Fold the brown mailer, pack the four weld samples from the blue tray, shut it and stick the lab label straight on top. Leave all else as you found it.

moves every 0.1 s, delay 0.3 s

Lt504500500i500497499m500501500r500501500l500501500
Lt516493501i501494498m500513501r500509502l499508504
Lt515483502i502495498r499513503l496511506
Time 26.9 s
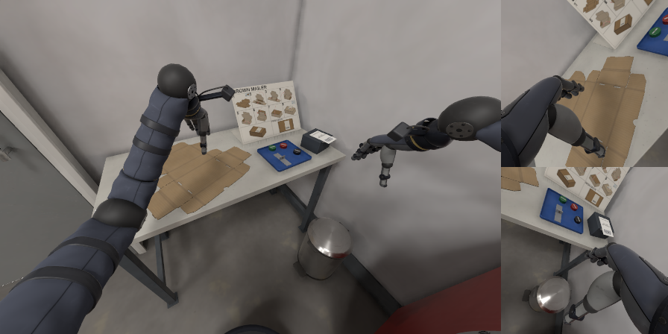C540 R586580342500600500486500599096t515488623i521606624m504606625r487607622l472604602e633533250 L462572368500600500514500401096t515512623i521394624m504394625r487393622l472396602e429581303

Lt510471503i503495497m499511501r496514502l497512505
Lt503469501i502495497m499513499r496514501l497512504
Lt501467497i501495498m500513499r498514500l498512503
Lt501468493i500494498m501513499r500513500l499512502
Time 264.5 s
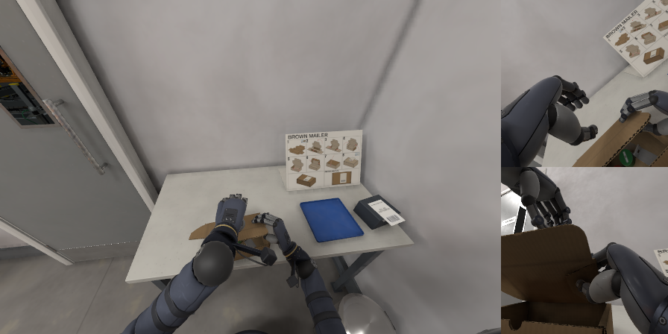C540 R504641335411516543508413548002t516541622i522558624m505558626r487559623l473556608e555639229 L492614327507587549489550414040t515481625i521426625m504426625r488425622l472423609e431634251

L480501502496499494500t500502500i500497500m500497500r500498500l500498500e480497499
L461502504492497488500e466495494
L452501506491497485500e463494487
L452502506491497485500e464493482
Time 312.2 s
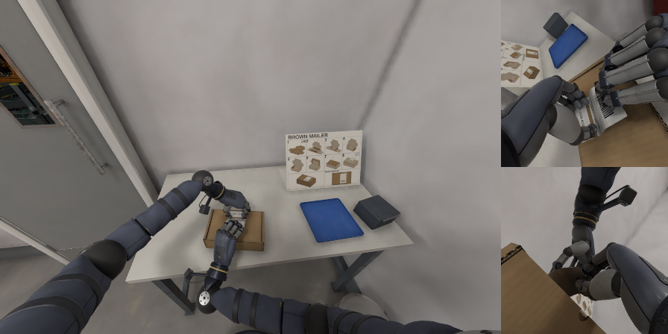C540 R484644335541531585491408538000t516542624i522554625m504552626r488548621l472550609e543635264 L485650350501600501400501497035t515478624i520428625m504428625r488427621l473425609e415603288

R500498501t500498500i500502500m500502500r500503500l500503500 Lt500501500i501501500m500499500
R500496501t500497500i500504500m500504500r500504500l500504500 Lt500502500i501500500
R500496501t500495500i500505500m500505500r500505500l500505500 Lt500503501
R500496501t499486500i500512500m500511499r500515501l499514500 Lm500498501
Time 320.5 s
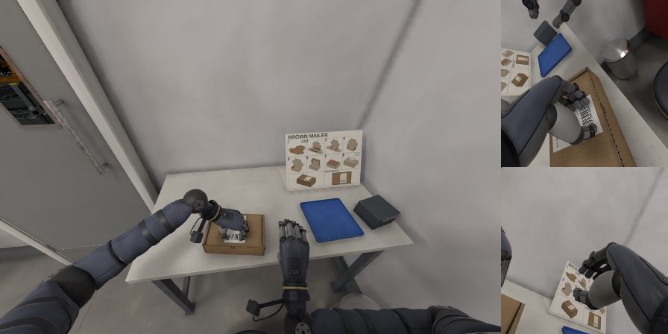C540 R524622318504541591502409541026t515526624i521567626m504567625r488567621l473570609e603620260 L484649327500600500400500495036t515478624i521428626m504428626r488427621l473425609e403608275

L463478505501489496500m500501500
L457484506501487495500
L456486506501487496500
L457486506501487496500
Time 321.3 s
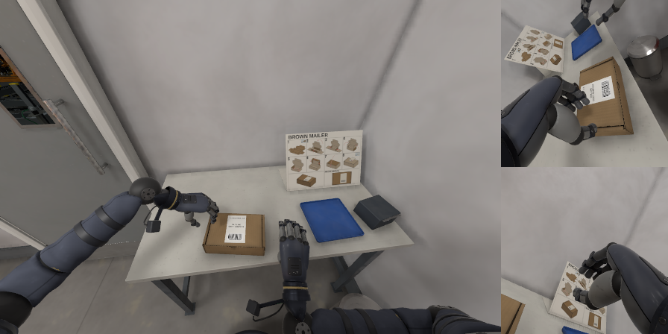C540 R524622318504541591502409541026t515526624i521567626m504567625r488567621l473570609e603621260 L458629331509600504406510467036t515478624i521428626m504428625r488427621l473425609e384600264

L460488506501488497500
L475492504501493498500
hold
hold
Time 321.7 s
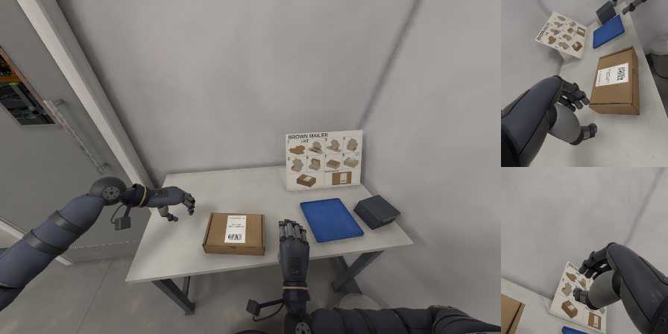C540 R524622318504541591502409541026t515526624i521567626m504567625r488567621l473570609e603621260 L441624333513599507414515452036t515478624i521428626m504428625r488427621l473425609e375595253

hold
L500500500
hold
R500500498
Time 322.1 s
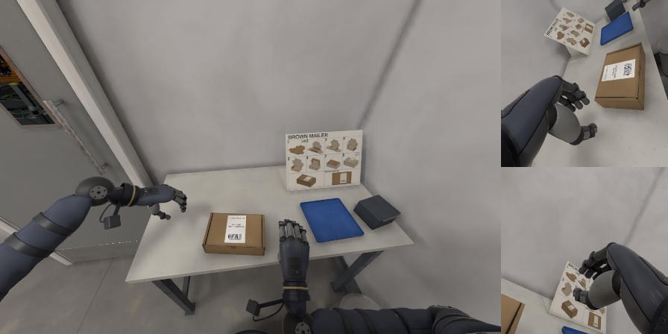C540 R524622318504541591502409541026t515526624i521567626m504567625r488567621l473570609e603621260 L435622334515598509417517447036t515478624i521428626m504428625r488427621l473425609e373593249

hold
hold
R500499500
hold
hold
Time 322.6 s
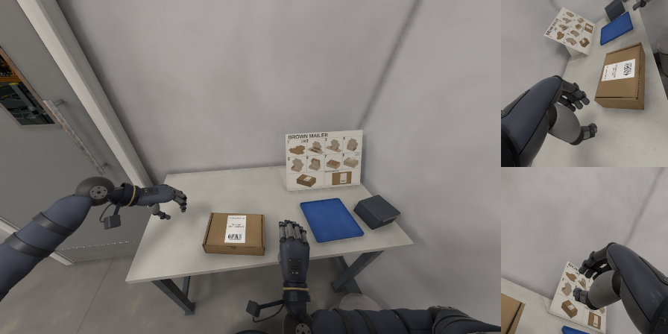C540 R524622317504541591502409541026t515526624i521567626m504567625r488567621l473570609e603621260 L435622334515599509417517447036t515478624i521428626m504428625r488427621l473425609e373593250

hold
hold
hold
hold
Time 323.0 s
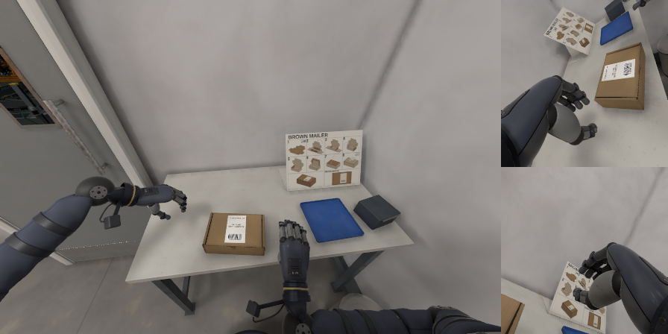C540 R524622317504541591502409541026t515526624i521567626m504567625r488567621l473570609e603621260 L435622334515599509417517447036t515478624i521428626m504428625r488427621l473425609e373593250

hold
hold
hold
hold
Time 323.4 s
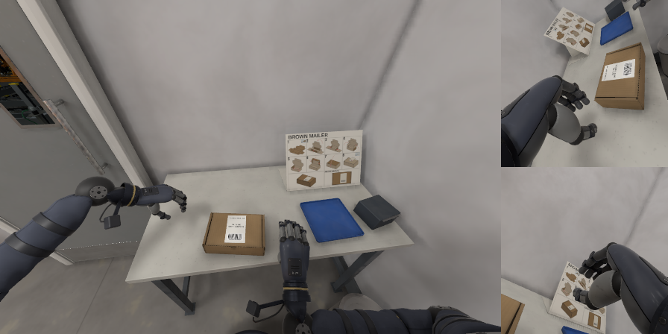C540 R524622317504541591502409541026t515526624i521567626m504567625r488567621l473570609e603621260 L435622334515599509417517447036t515478624i521428626m504428625r488427621l473425609e373593250

hold
hold
hold
hold
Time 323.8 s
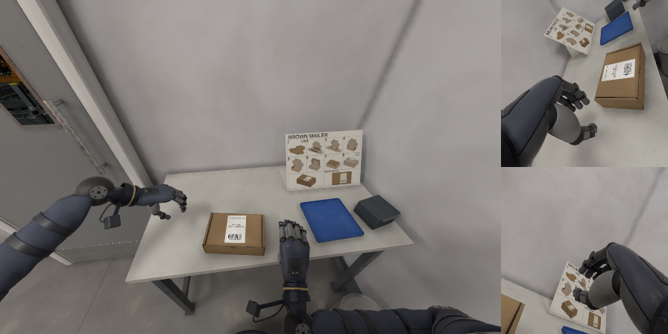C540 R524622317504541591502409541026t515526624i521567626m504567625r488567621l473570609e603621260 L435622334515599509417517447036t515478624i521428626m504428625r488427621l473425609e373593250

done
